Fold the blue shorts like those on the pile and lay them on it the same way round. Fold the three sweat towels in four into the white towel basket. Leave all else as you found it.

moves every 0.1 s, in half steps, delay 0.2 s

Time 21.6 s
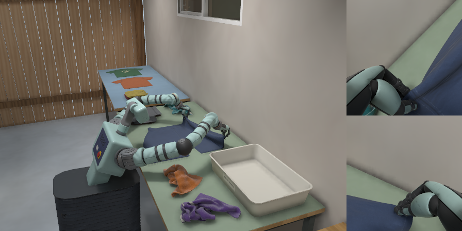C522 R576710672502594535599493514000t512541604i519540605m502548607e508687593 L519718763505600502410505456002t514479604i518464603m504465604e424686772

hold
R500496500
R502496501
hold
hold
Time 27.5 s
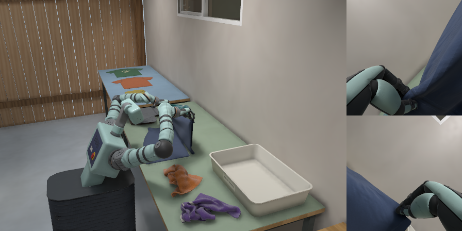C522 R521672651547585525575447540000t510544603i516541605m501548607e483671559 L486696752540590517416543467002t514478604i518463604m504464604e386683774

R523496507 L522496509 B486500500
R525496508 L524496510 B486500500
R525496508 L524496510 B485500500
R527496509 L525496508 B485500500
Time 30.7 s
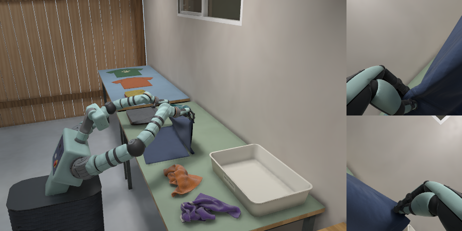C522 R522672651547585525575447540000t512544603i521539605m502549608e446675572 L486696752541590517417544467002t514478604i518463604m504464604e376686743

R509498504 L509498504 B493500500
R506496502 L506494502 B495500500
R506496500 L506496500 B496500500
R506498500 L506498502 B496500500
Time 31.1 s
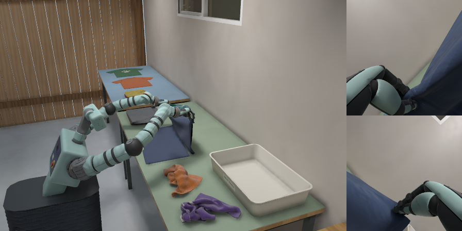C522 R521672651547585525575447540000t512544603i521539605m502549608e444675574 L486696752541590517417544467002t514478604i518463604m504464604e376686739

L502496501 B497500500
R498494499 L498494499 B498500500
hold
hold
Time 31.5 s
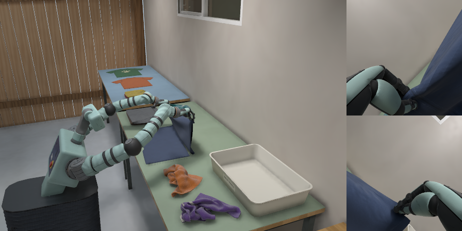C522 R521672651547585525575447540000t512544603i521539605m502549608e442676575 L486696752541590517417544467002t514478604i518463604m504464604e376686737

hold
hold
hold
hold
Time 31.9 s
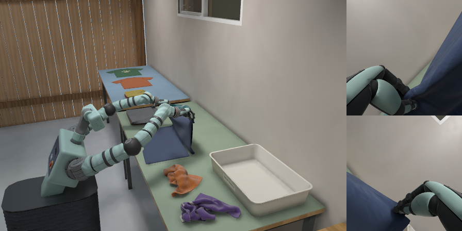C522 R521672651547585525575447540000t512544603i521539605m502549608e442675575 L486696752541590517417544467002t514478604i518463604m504464604e376686737

hold
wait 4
R481506492500498500500 L489500495501500498500
R464516488501496498500 L479506494
R453520483501494498500t502513494i496491496 L473508491502502496500
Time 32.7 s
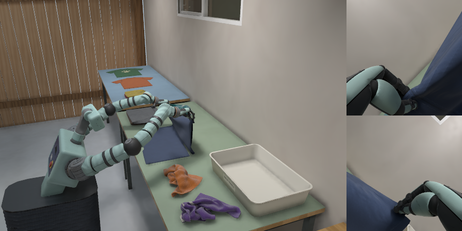C522 R521672651547585525575447540000t512544603i521539605m502549608e442675575 L486696752541590517417544467002t514478604i518463604m504464604e376686737

R449524482500492500500t503516492i496489494m502488494 L471510491502502496500
R445530480500492500500t503519491i495487494m502487494 L469514492502502496500
R442534479502492501500t504522489i496485493m501486493 L469516492502502496500
R437538479502490501500t505524486i497482490m501485492 L467518491500502496500
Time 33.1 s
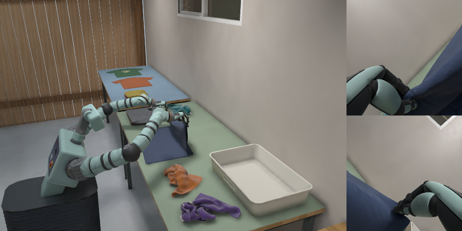C522 R511678647547584527572446543000t512544603i519539605m503549608e442677563 L481699750544588518418547468002t514478604i518462604m504464604e370687742

R434540477500490500500t505527484i497480489 L465520490500502494500
R434542477500490500500i497481489 L463520489502502494500
R434544477502490501500 L463522489502502496500
R433548475502490501500 L465524490502502496500
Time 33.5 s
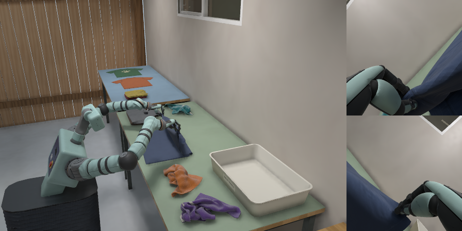C522 R498687643546583531568445547000t510545603i518538604m500548607e440681550 L474704748548586518419551470002t514478604i518462604m503464604e362690747

R433550475500488500500 L465524490502502496500
R434550477500488500500 L465524490502502496500
R435550478501490498500 L467524491502502496500
R437550479500490500500 L469524492500502496500
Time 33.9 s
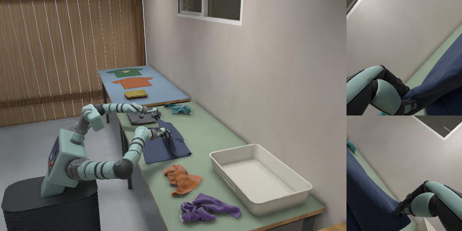C522 R483699638544582536564443552000t510546602i518536603m500548607e436685538 L466710746551584519421554472002t514478604i518462604m503464604e354692751

R441550480500490500500 L469524492
R445548482502490501500 L471524492501502498500
R449546482502490501500 L474522494502502496500
R453544483500492500500 L476520495
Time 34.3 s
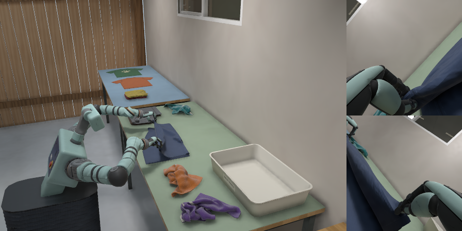C522 R470710633542581540559442556000t510546602i518536603m500548607e431689529 L460716744553583518422556473002t514477604i518462604m503464604e347694754

R457540485500492500500t506522488i498486492m504486493 L478520495501502498500e486500503
R463534489500492500500t506523487i498485492e498536484 L481516494
R470528490t507524485i497484490 L483512495501500498500
R482516491500498500500 L490508498
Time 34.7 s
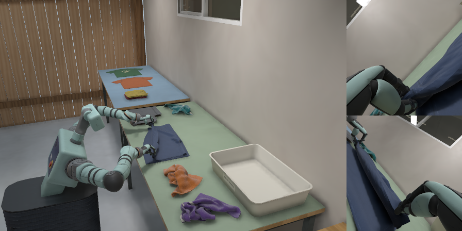C522 R460720630540581543555441559000t510547602i518537603m500548607e427691523 L455721743556581518423558475002t514477604i518462604m503464604e343695755

Rt506519490i498486493m504488494e505538498 Le505502498
Rt504510495i499493496m504490495
Rt504509497i499493497
Rt504507497m504491496 L498494499
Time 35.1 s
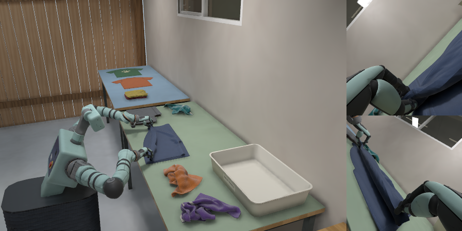C522 R457724629539581544554441560000t511548602i518538604m500548607e427699521 L453723742556581518423559474002t514477604i518462604m503464604e341695755

Rt504510495i500492496m504490495
R498498499t504508496i499492496m503490495
Rt503507497i499493497
hold
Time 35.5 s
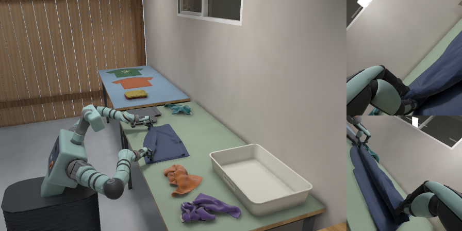C522 R457723629539581544554441560000t512548602i518537604m501549607e427700521 L454722742556581518423559474002t514477604i518462604m503464604e341695755

Ri497493497
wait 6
Rt502505498i497493497m502492496 Lt502472489i497516491m501506496
Rt501491502i498503500m502501498 Lt500485496i499501499m500493500
Rt500474504i499519502m501511499 Lt499504500i501478503m500477502
Rt499461503i499529501m501520498 Lt498514500i500470501m500468501
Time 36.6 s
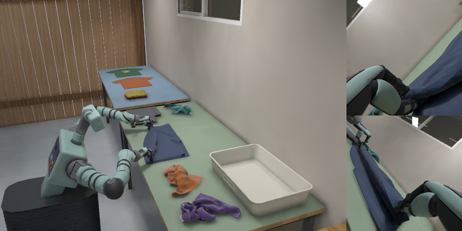C522 R457724629539581544554441560000t512548602i520540605m501549607e427700521 L454723742556581518423559474002t514477604i518462604m503464605e341696755

Rt501459503i500525501m502520498 Lt498519501i500471500m501472500
Rt502475500i498516499m501513499 Lt499514501m500484499
Rt501490499i499507499m501505500 Lt500506500i500493499
Rt500498500i499504499 Lt501500500m500499500
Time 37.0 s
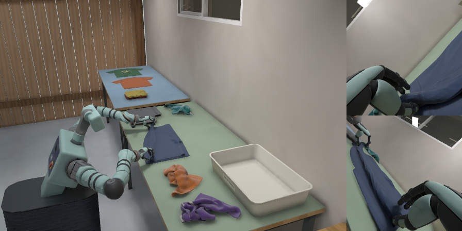C522 R457724629539581544554441560033t512518605i519563607m503565606e427700521 L454722742556581518423559474037t513486604i518437606m503435606e341696755

hold
hold
Rt500501500
hold
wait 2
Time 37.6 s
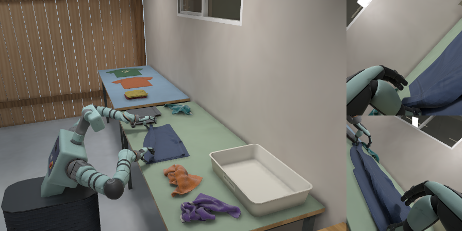C522 R457724629539581544554441560049t513509605i518570606m504570606e427700521 L454723742556581518423559474049t513491604i518430605m504430606e341696755

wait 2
R496496498e504512502
R490496498e507534503
R489496495e507548499
L498500499
R499498497
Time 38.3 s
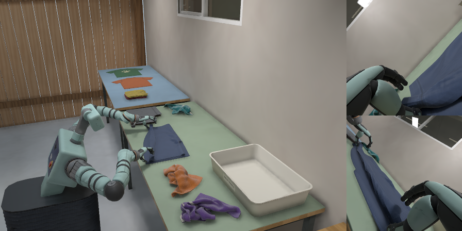C522 R456723629539581544554441560049t513509605i518570606m504570606e427703521 L453722742556581518423559474049t513491604i518430605m504430606e341695755

hold
hold
R505486504496502505500t500495500i500505500m500505500 L497492497500502506500t500504500i500496500m500496500
R511476509490502509500t500489500i500511500m500510500 L496488494497504512500t500510500i500491500m500491500
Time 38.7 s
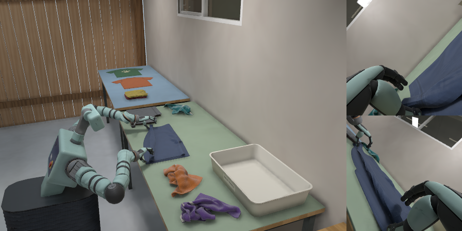C522 R456723628539581544554441560049t513509605i518570606m504570606e427706520 L454723742556581518423559474049t513491604i518430605m504430606e341695755

R512470513487502510500t500484500i500515500m500515500 L495482491496504516500t500515500i500486500m500485500
R513468516487504512500t500484498i500514498m500515499 L493480491495504517500t500516499i500485499m500484500
R513472516486504514500i500509498 L492482488495504517500
R512478518485504516500 L494484487494504519500i500495499
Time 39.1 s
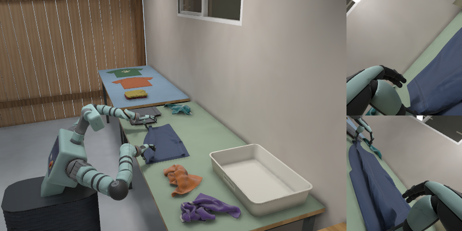C522 R458719631534586537559450563072t513497605i518583606m504582606e431705525 L453720741548586515417551475071t513502605i518419605m504419606e341693755

R511486522484506517500m500502500 L496484483495506524500t500502499
R509492525485508520500 L499486482495506524500
R508492527485508520500 L501490481495506524500
R508492529484508519500 L503492477494506526500
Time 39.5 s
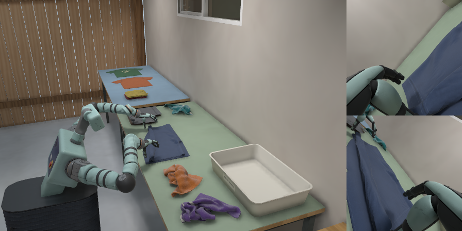C522 R461716635524594524567466566080t513489603i518586605m504589605e438702535 L452718738534594510409535477081t513510603i518411604m504411606e344689753

R507494531484510519500 L503492476495506528500
R506494533484510519500 L505494472495506528500
R504494534483510521500 L508494469496506526500
R502496533483510521500 L510494470496506526500
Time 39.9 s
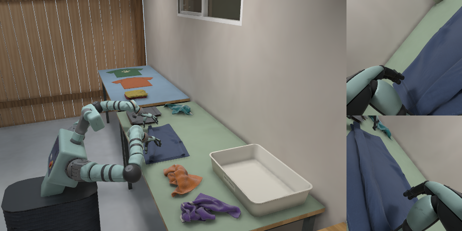C522 R463716642509599511576486564080t513489603i518586605m504590605e444698549 L452717733514599504403515480081t513510603i518411604m504411606e351687751

R500496532485510520500e506468561 L508496469496504526500
R499496530485508520500 L509496467496504526500
R498494527484508519500 L506494468497506524500
R496498526486508518500 L506496470497506523500
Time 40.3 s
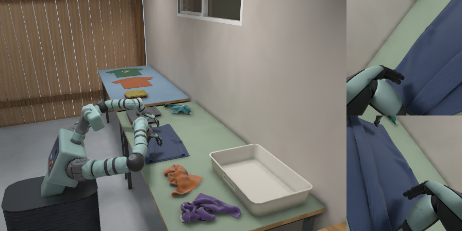C522 R463715649493600497581507558080t513489603i518586605m504590605e446691563 L454717726494600500402494484081t513510603i518411604m504411606e362684746

R495500524490508515500 L506498474496504520500
R494504519492506510500 L503502476498502516500
R494518515496502505500 L498514478499502508500
R493532512 L495526481
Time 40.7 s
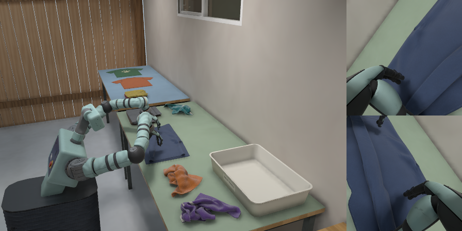C522 R462716654479597487582524552080t513489603i518586605m504590605e446687574 L455717720477597497404476488081t513510603i518411604m504411606e371682739

R494538510 L496532483
R494534509 L497530486
R494518504 L497518492
hold
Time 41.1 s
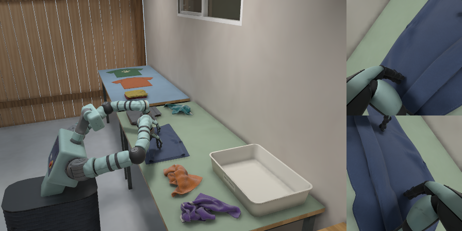C522 R461723657478597486582526551080t513489603i518586605m504590605e447690578 L455724716474597497404474489081t513510603i518411604m504411606e373683738

R498496499
L497496497
hold
hold
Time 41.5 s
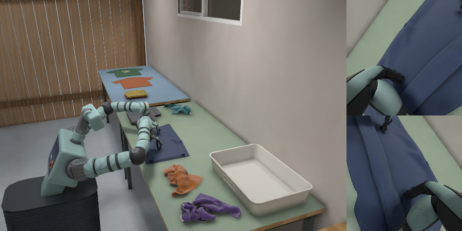C522 R460725658478597486582526551080t513489603i518586605m504590605e447691578 L455725715475597497404474489081t513510603i518411604m504411606e373685739

L498496499
hold
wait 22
R491500496 L493498497
R485502494 L484498496500498500500
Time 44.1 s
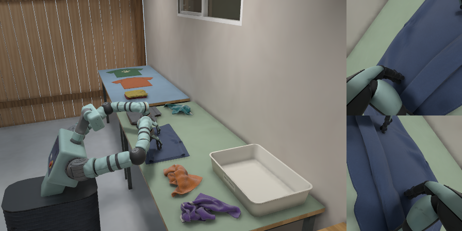C522 R460725658478597486582526551080t513489603i518588605m504590605e447691578 L455725715475597497404474489081t513510603i518411604m504411606e373685739

R479502494 L478498495
R474500494 L476496497
R473498493 L476496497
R471498491 L474496496
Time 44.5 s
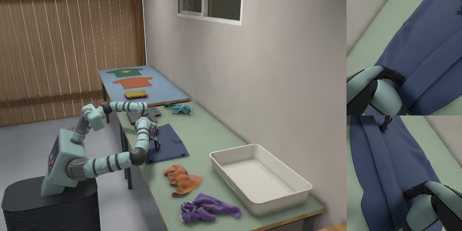C522 R457726657478597487582526551080t513489603i518588605m504590605e447692577 L451726715475597497404474488081t513510603i518411604m504410606e371684740

R470498490 L472496495
R470496490 L472496495
R469496492 L472496495
R469496492 L472496495
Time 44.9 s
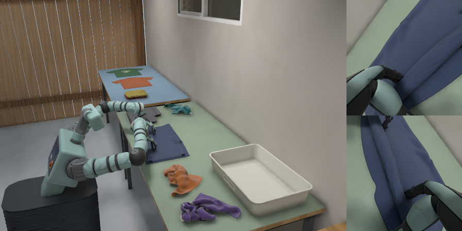C522 R451726655478597487582525551080t513489603i518588605m504590605e447691575 L446725714475597497404475488081t513510603i518411604m504410606e367684743

R471496492 L474496496
R475496492 L477496497
R479496494e502510505 L480496496
R483496493 L482496497
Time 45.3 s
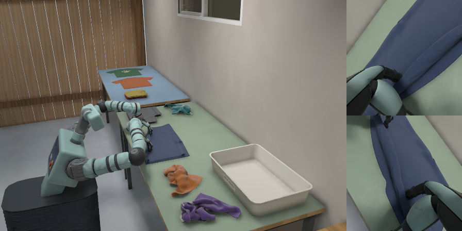C522 R445726654478597487582525551080t513489603i518588605m504590605e447690574 L440725713475597497404475488081t513510603i518411604m504410606e362683745

R489498495
hold
hold
hold
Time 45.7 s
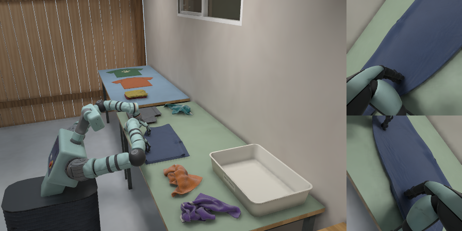C522 R442726653478597487582526551080t513489603i518588605m504590605e447691574 L438725713475597497404474488081t513510603i518411604m504410606e360683746

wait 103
R499494497 L496494498
R496486498e494482498 L496486498
R494474498501500498500e486458497 L497472497e503482493
R495462496e481444494 L495458496503500499500e502472490
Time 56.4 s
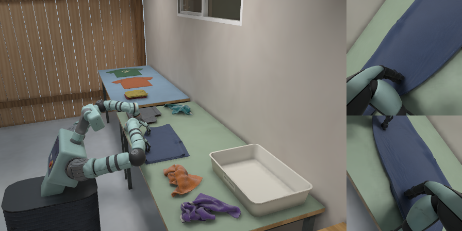C522 R442725653478597486582526551080t513489603i518588605m504590605e447691574 L437725713474597497404474488081t513510603i518411604m504410606e360683746

R495454496e478442495 L494452498e502470490
R497446497e476436497 L496446498e499462487
R498448499501500498500e476436497 L497448497e500456485
R498456499e478444500 L499456497e499460487
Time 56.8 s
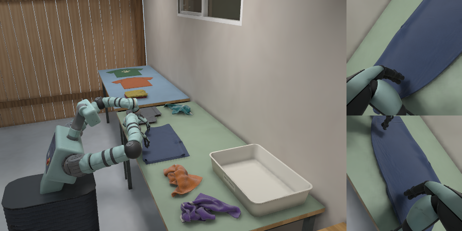C522 R441716652479597487582525551080t513489603i518588605m504590605e443678572 L437715713475597498404475488081t513510603i518411604m504410606e359676745

R501464498e481454499 L500464500e500464489
R501464498e483456500 L500464500501500498500e496466488
R498458499e480452501 L499458497e499462487
R496456498e480448503 L497456497e500460485
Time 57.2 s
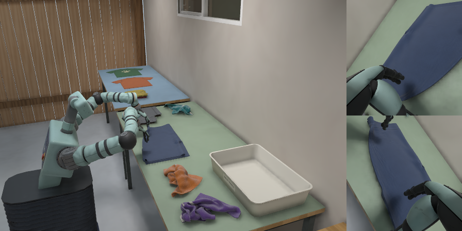C522 R441707652480597487582524551080t513489603i518588605m504590605e438665571 L437706713475597498404475488081t513510603i518411604m504410606e357666742

R499460497e482454501 L496460498e500464485
R501460498e481454503 L500462500e500464483
R501456498e480448503 L501456498e501460481
R499458497e481450503 L498456499e500462483
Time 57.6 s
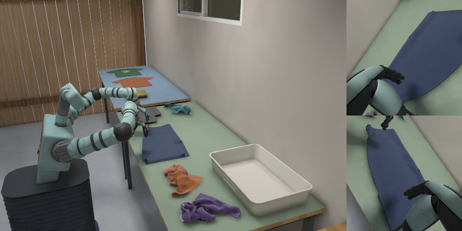C522 R441697652480597487582524551080t513489603i518588605m504590605e433653571 L437697713475597498404475488081t513510603i518411604m504410606e356657739

R499458497500500500500e481452505 L498456499500500500500e502464484
R498464499e484460507 L499464497e504470484
R500468500e487466506 L501470498e502474486
R501462498e485460505 L500462500500500500500e502470484
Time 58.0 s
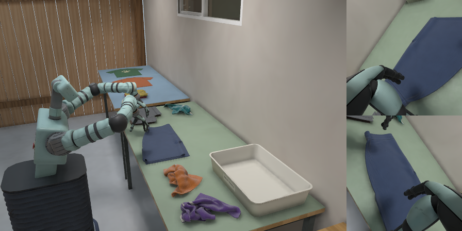C522 R441688652480597486582525551080t513489603i518588605m504590605e428640571 L437687713475597498404475488081t513510603i518411604m504410606e355647735

R499460497e483454506 L498460499e503468482
R498462499500500500500e484454508 L497462497500500500500e503470482
R501466498e484458508 L499468497e505472483
R501476498499500502500e488466508 L500478500500500500500e505480483
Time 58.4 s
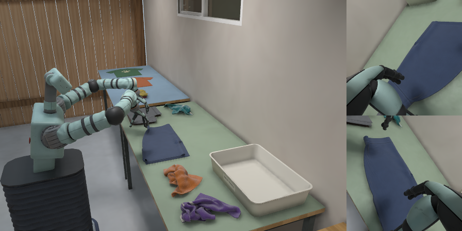C522 R441681653479597486582525551080t513489603i518588605m504590605e425630571 L437680713475597497404475488081t513510603i518411604m504410606e355640732

R500488500e493480508 L502488501e509498489
R500496500e496490505 L501494498500500500500
L498500499
hold
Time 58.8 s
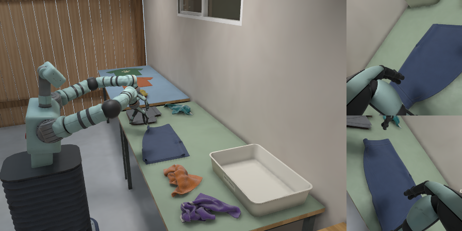C522 R441677653478597486582526551080t513489603i518588605m504590605e422622572 L437677713474597497404474488081t513510603i518411604m504410606e355635730

hold
hold
hold
hold
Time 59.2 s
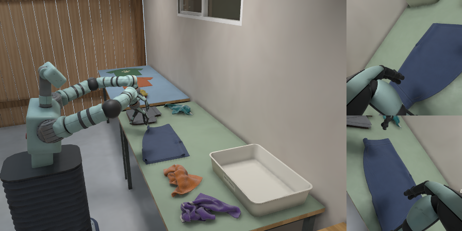C522 R442677653478597486582526551080t513489603i518588605m504590605e422622572 L438677713474597497404474488081t513510603i518411604m504410606e355636730

hold
hold
B500501499
B501505496
B502513491
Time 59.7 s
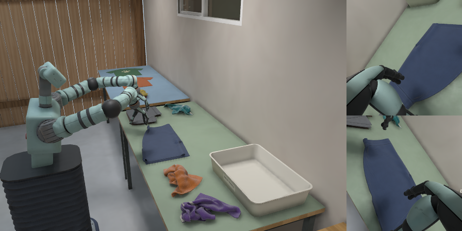C522 R442677653478597486582526551080t513489603i518588605m504590605e421622572 L438677713474597497404474488081t513510603i518411604m504410606e355636730

B503522485
B505530479
B507537474
B508544470
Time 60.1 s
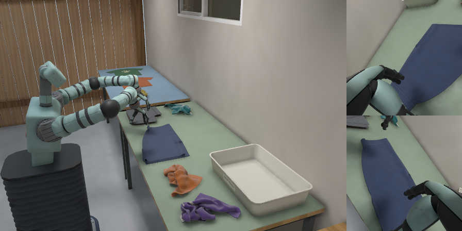C522 R442677654478597487584526548080t513489603i518588605m504590605e419622575 L440676715474597499404474491081t513510603i518411604m504410606e357636734

B509550466
B510555462
B511559458
B512563456
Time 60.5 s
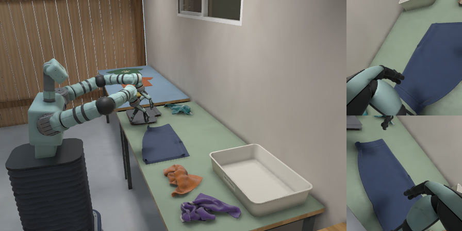C522 R442677662477597489588526540080t513489603i518588605m504590605e412622584 L445676722474597501403474501081t513510603i518411604m504410606e364636748

B513565454
B513567453
B513567453
B513567454
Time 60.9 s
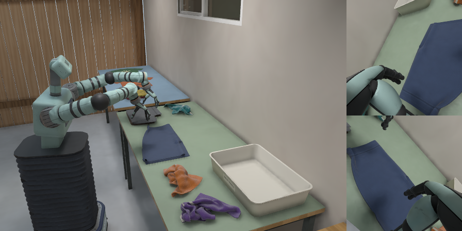C522 R442677672475597492593526527080t513489603i518588605m504590605e402622598 L455676731474597504405474514081t513510603i518411604m504410606e378636767

B513565455
B512562456
B511558459
B510554462
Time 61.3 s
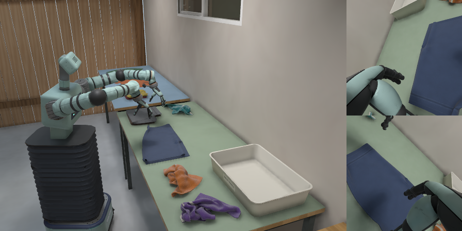C522 R445677683475597496596526513080t513489603i518588605m504590605e395622615 L466677740475597508408474528081t513510603i518411604m504410606e395636786

B509549466
B508543470
B507536475
B505528480
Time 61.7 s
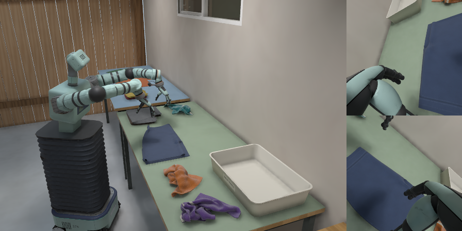C522 R448677690474597499597526502080t513489603i518588605m504590605e390622629 L475677744476597511411474538081t513510603i518411604m504410606e411636799

B503520486
B502512492
hold
hold
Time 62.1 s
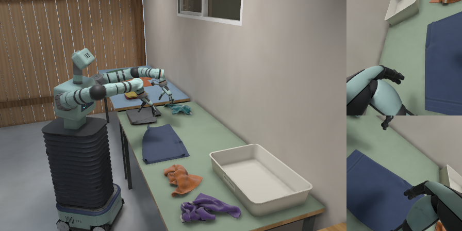C522 R450677694474597500597526497080t513489603i518588605m504590605e388622637 L480677746477597512414474543081t513510603i518411604m504410606e420635805

hold
hold
hold
hold
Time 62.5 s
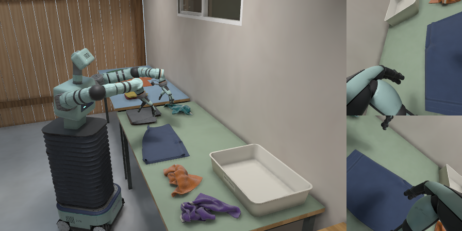C522 R450677693474597500597526497080t513489603i518588605m504590605e389622638 L480676745477597512414474543081t513510603i518411604m504410606e421635806

hold
hold
hold
hold
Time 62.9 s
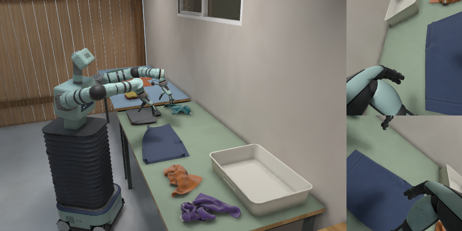C522 R450677694474597500597526497080t513489603i518588605m504590605e389622638 L480677746477597512414474543081t513510603i518411604m504410606e421636806

hold
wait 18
R495500507504502502500
R490508520511504505500
R485516537522508509500e509520504
